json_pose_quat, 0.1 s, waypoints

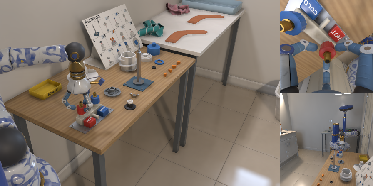R 392 -197 73, 0 -1 -100, -91 42 -1, 45, tips 0 -31 133, 26 15 133, -26 15 133. Base. Camera -594 -274 751, 84 -14 -53, -15 -99 2
{"arm": {"position": [0.392, -0.197, 0.073], "rotation": [0.000, 0.537, -0.843, 0.004], "gripper": 0.045, "thumb": [0.000, -0.031, 0.133], "index": [0.026, 0.015, 0.133], "middle": [-0.026, 0.015, 0.133]}, "base": [0.000, 0.000, 0.000]}

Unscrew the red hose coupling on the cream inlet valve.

{"arm": {"position": [0.393, -0.197, 0.069], "rotation": [0.000, 0.538, -0.843, 0.005], "index": [0.027, 0.016, 0.133], "middle": [-0.027, 0.015, 0.133]}}
